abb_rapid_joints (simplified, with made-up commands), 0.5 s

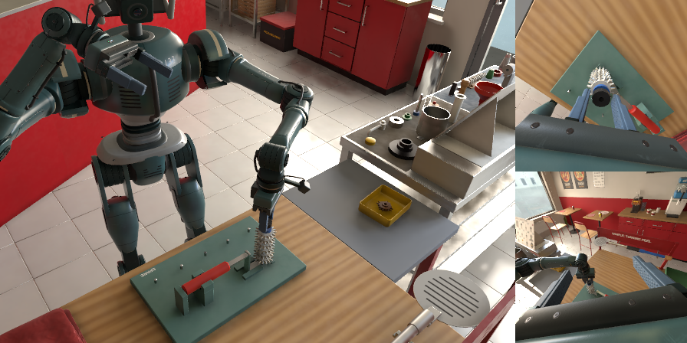R joints 90 40 -35 120 -103 82 26, 438 -87 587, 69 62 -37, 70 -70 14, 110. L joints 80 30 -83 79 -98 90 88, 539 148 176, 0 -2 -100, 63 -77 2, 38. Torso joints 452. Base. Camera 1228 -327 977, -67 43 -61, 50 86 5
T_ROB_R: MoveAbsJ [90.0,40.0,-35.1,119.9,-103.5,82.4,25.9], v10, fine, tool0;
T_ROB_R: g_MoveTo 110.0;
T_ROB_L: MoveAbsJ [80.4,29.6,-82.7,79.0,-98.0,89.8,88.1], v10, fine, tool0;
T_ROB_L: g_MoveTo 38.5;
Set_torso [451.7];
Set_base [0.0,0.0,0.0];

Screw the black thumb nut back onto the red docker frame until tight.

T_ROB_L: MoveAbsJ [78.7,29.5,-80.2,79.1,-99.8,91.3,142.9], v20, fine, tool0;
T_ROB_L: g_MoveTo 25.5;
